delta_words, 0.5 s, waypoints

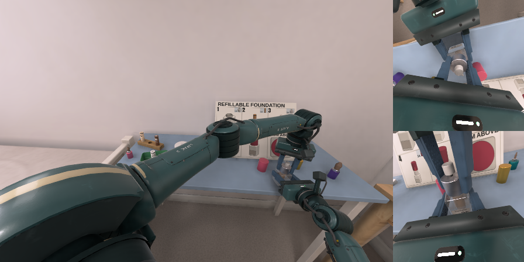R 355 413 405, -3 19 98, 100 -1 3, 44. L 356 374 397, 0 100 1, -87 -1 50, 34. Base. Head 44 28. Camera 1212, 0 46 89, 100 0 0

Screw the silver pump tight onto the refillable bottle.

R right 1 down 1 away 2 tipnear 1 close 23 L down 2 near 2 cw 24 close 10 B500500500
